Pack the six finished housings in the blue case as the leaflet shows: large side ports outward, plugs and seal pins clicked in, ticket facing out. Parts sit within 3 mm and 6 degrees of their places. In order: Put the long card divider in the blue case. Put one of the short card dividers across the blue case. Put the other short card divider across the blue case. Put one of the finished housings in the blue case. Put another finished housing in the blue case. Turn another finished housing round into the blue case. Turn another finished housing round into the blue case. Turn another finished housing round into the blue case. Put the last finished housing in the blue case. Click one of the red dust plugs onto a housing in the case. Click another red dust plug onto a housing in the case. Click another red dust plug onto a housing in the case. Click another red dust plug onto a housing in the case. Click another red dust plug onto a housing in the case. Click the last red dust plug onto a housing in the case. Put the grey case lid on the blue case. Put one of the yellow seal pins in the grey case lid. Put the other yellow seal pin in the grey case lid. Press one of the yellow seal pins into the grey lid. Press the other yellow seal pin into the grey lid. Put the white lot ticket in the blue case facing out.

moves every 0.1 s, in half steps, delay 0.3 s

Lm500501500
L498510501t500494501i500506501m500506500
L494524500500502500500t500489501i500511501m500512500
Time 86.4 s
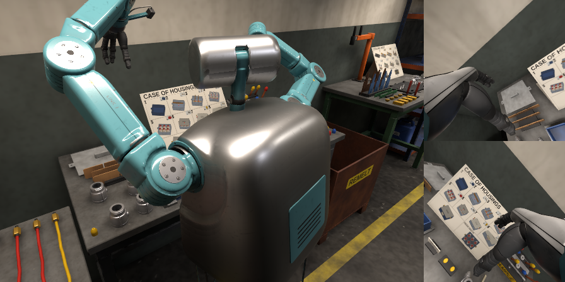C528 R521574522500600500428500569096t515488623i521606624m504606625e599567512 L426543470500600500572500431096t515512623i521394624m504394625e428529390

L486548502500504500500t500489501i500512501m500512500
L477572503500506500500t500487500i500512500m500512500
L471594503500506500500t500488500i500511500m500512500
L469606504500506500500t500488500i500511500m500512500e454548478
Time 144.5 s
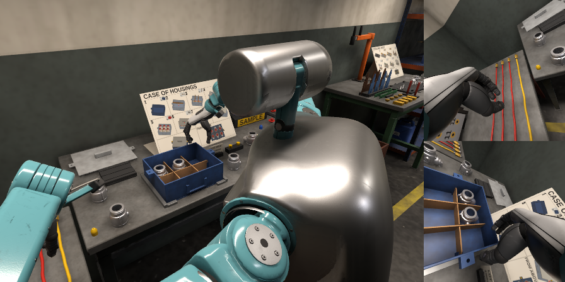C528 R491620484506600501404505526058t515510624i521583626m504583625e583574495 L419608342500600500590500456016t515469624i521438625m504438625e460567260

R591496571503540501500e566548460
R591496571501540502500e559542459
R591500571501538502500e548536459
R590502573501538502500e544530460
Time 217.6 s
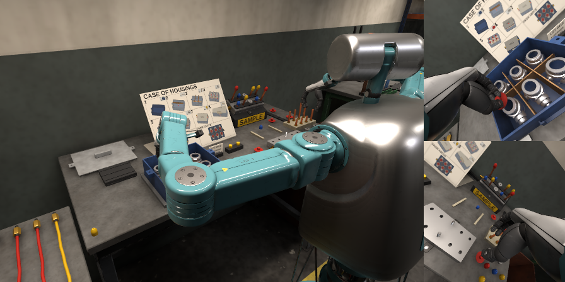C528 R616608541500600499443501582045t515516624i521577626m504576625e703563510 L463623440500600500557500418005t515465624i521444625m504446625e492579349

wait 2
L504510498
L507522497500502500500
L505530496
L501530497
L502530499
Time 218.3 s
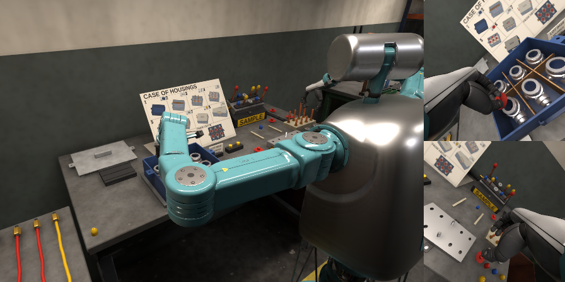C528 R616608541500600499443501582045t515516624i521577626m504576625e703563510 L463625440500600500557500418005t515465624i521444625m504446625e492579348

L500530500
L500526500
L499530498
L499530498
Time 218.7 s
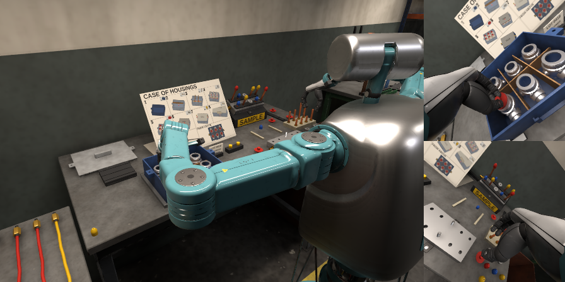C528 R616608541500600499443501582045t515516624i521577626m504576625e703563510 L464630440500600500556500417005t515465624i521444625m504446625e492580348

hold
L499520498
L499512498
L500502500
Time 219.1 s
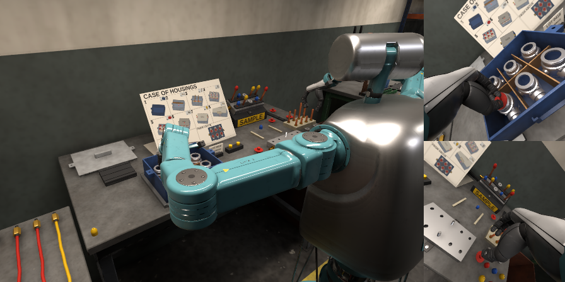C528 R617608540500600499443500582045t515516624i521577626m504576625e703563510 L464631440499600501556502417005t515465624i521444625m504446625e492580348

L502496499
L502494499
hold
hold
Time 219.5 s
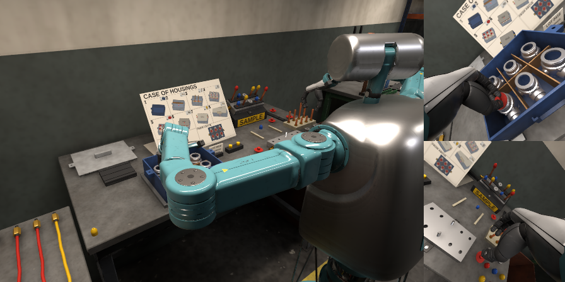C528 R616608541500600499443501582045t515516624i521577626m504576625e703563510 L464631440500600500556500417005t515465624i521444625m504446625e492580348

L498498501
hold
L498502501
L498506501500498500500
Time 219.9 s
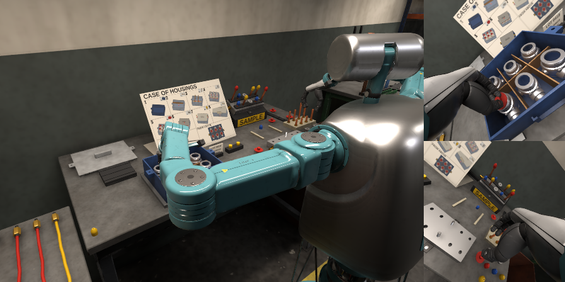C528 R616608540500600499443501582045t515516624i521577626m504576625e703563510 L464631440500600500556500417005t515465624i521444625m504446625e492580348

L498508501t501492498i500505499m500502499
Lt500501500i500501500m500501500
Li500499500m500499500
Lt500502500i500498500m500498500
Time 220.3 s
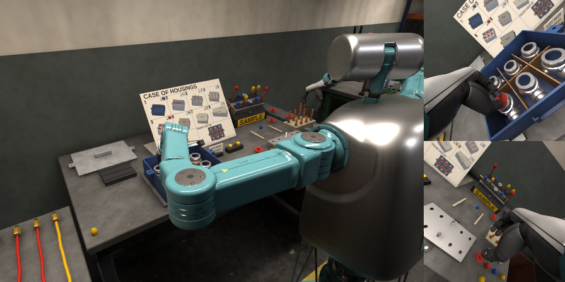C528 R616608541500600499443501582045t515516624i521577626m504576625e703563510 L463631440500600500557500418005t515465624i521444625m504446625e492580348

Lt500502500i500497500m500497500
Lt500503500i500497500m500496500
Lt500507500i500492500m500489500
Lt500508500i500491500
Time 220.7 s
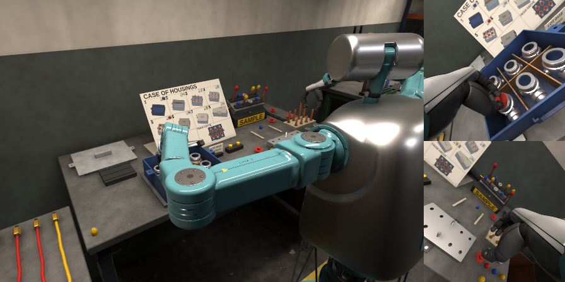C528 R616608540500600499443501582045t515516624i521577626m504576625e703563510 L463631440500600500557500418009t515467624i521443625m504445625e492580348

Lt501508501i500490500m500493500
hold
Lt500498501i500495501
Lt500496500i500501501
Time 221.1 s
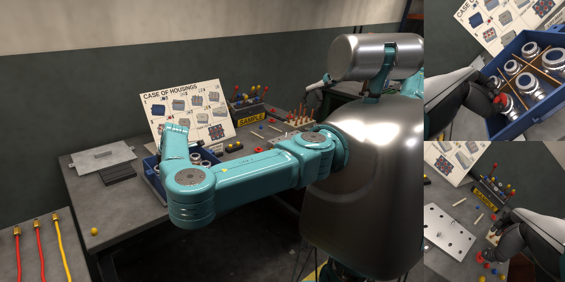C528 R616608540500600499443501582045t515516624i521577626m504576625e703563510 L463631440500600500557500418025t515474624i521435625m504435625e492580348

Li500503500
L498500501t500493498m500501500
L498494501t501489497i500506498m500503499
L500480500t501487496i500506498m500504499
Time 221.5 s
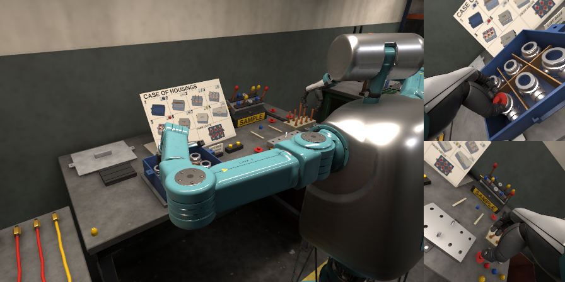C528 R616608540500600499443501582045t515516624i521577626m504576625e703563510 L463631440500600500557500418026t515473625i521431626m504435625e492580348

L510468509t501491498
L529460523t500501500i500500501m500499500
L551462540t499510503i500496502m500496502
L570472556t499512503i500495502m500495502
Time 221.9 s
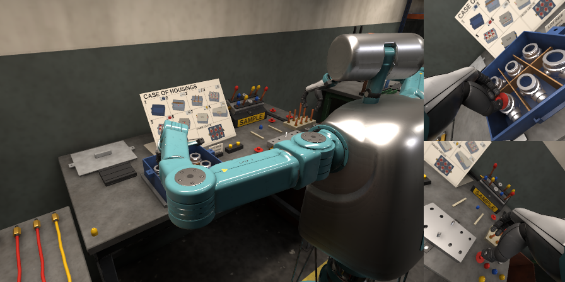C528 R616608541500600499443501582045t515516624i521577626m504576625e703563510 L463629440500600500557500418010t516462622i521438624m504438624e492580348

L580484564
L584490567
L585494567
L585498567e481490586
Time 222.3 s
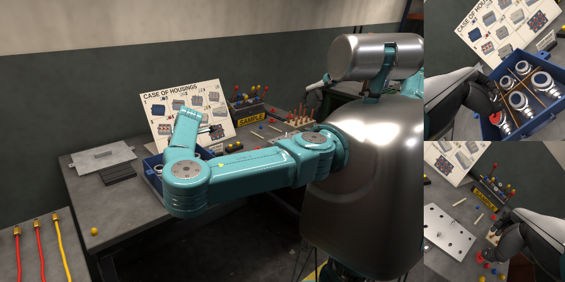C528 R616608540500600499443501582045t515516624i521577626m504576625e703563510 L477622451500600500557500418022t515471624i521434626m504434625e488579357

L585500567e486488592
L585500567e491492599
L585504565e499494604
L584504567
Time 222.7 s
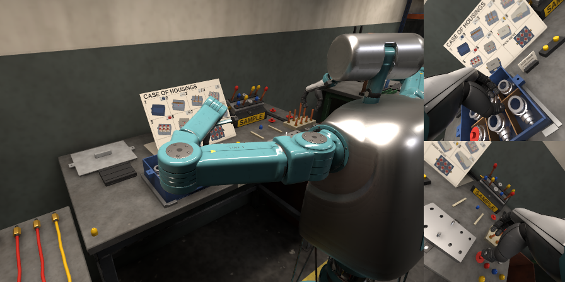C528 R616608540500600499443501582045t515516624i521577626m504576625e703563510 L493621463500600500557500418024t515472624i521434626m504434626e485578370

L585504567
L585508567
L584508567
L583510566e540498603
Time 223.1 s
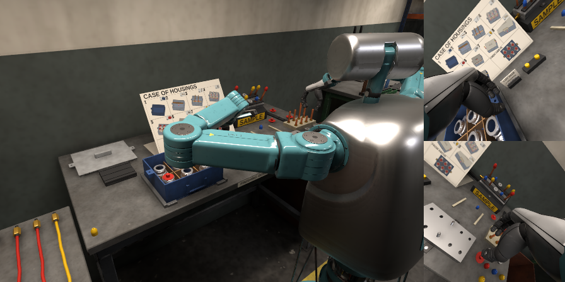C528 R616608540500600499443501582045t515516624i521577626m504576625e703563510 L513622479500600500557500418024t515472624i521434626m504434626e485577398

L585510565e546496598
L585512565e553500593
L585516565e560508588
L582520564e563512580
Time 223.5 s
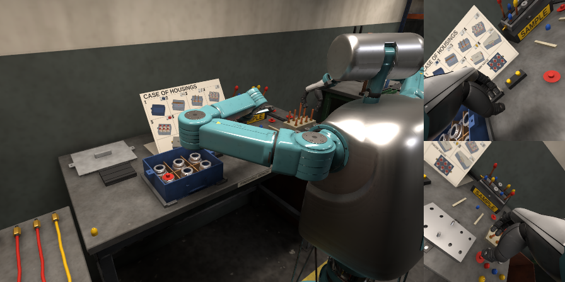C528 R616608541500600499444501583045t515516624i521577626m504576625e703563510 L528623491500600500557500418024t515472624i521434626m504434626e490577415

L576526560e564514571
L567532553e561516559
L548534539
L525532520
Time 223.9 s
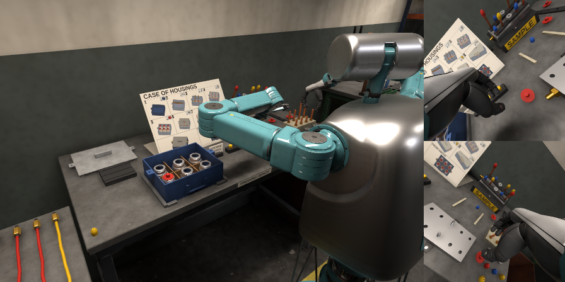C528 R616608541500600499443501583045t515516624i521577626m504576625e703563510 L546627505500600500557500418024t515473624i521434626m504434626e503578434

L509524505
hold
L500502500
hold
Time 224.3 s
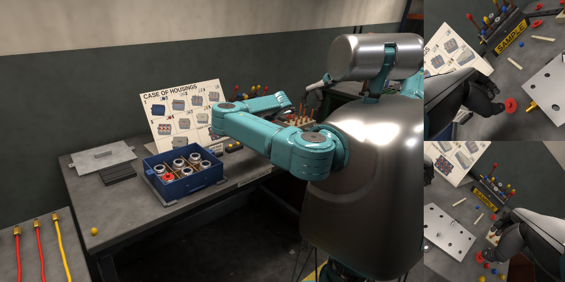C528 R616608541500600499443501582045t515516624i521577626m504576625e703563510 L554634512500600500557500418024t515473624i521434626m504434626e512582443

hold
L500510500
L500522500499500498500
L502536499
L500544500t500497500i500504500m500503500
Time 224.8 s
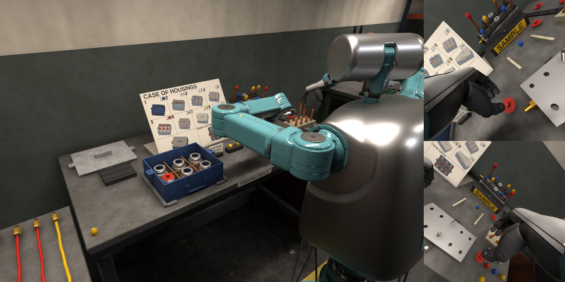C528 R616608541500600499443501582045t515516624i521577626m504576625e703563510 L554635512500600500557500418024t515473624i521434626m504434626e513583443

L500540500t500495500i500506500m500506500
L500528500t500495500i500506500
L502514499t500495500i500506500m500506500
Lt500496500i500506500m500506500
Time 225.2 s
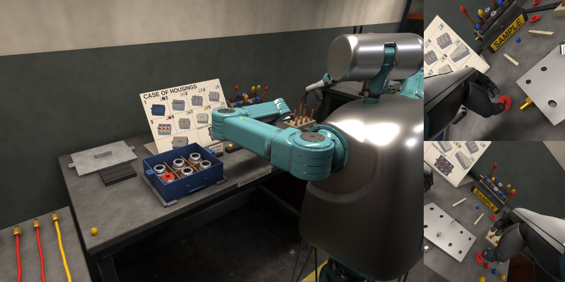C528 R616608541500600499443501582045t515516624i521577626m504576625e703563510 L554641512501600500557499418023t515472624i521434626m504434626e513587443

Lt500496500i500506500m500506500
Lt500501500i500507500m500506500
Li500503499
Lt501493498i499505498m500502499
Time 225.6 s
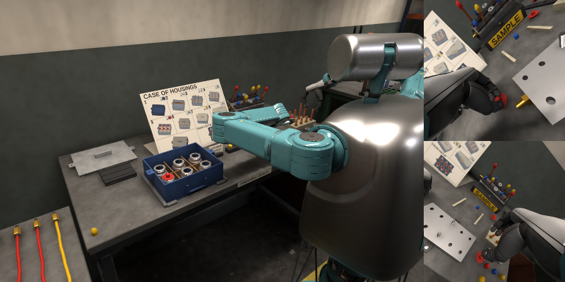C528 R616608540500600499443501582045t515516624i521577626m504576625e703563510 L555645512501600500557500418010t515467625i521442626m504442626e513589443

Lt501485496i499507497m500502498
Lt502480494i499509496m500503498
Lm500504498
Li499511495m500505497
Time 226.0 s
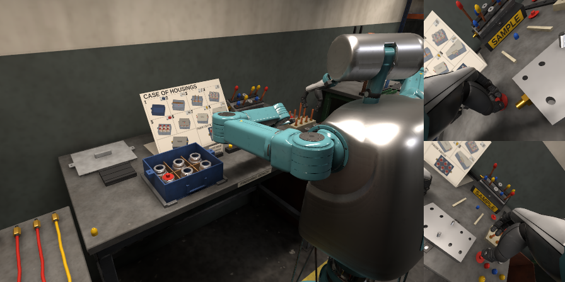C528 R616608541500600499443501582045t515516624i521577626m504576625e703563510 L555645512501600500557500418008t515468625i521445626m504446626e513589443

L498502501
L498494501
L498480501t502485495i499510496e498482501
L500454500t501486496i500509497m501504499e496468500
